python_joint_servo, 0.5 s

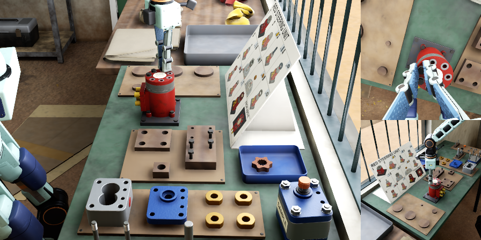R joints -11 30 -2 104 2 46 -10, 505 80 968, -1 0 -100, 32 -95 -1, 12. Torso joints 401. Base. Camera 314 -1095 1527, 16 83 -53, 98 -21 -2
arm.servo_j([-0.187, 0.527, -0.029, 1.824, 0.029, 0.797, -0.179])
arm.gripper.move(0.012)
torso.move(0.401)
base.move(0.000, 0.000, 0.000)

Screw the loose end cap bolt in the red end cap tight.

arm.servo_j([-0.385, 0.542, -0.303, 1.831, 0.230, 0.808, 0.834])
arm.gripper.move(0.007)
